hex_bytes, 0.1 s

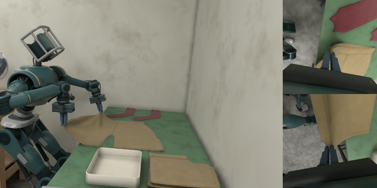R -402 438 1196, 3 100 1, 100 -3 -4, 5. L -272 476 1626, 28 96 -2, 96 -28 -4, 5. Base. Camera 551, 1 20 98, 100 -7 0

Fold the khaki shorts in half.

7FD88075279C7FD7FBF898038547BC7E8801800F96800800800
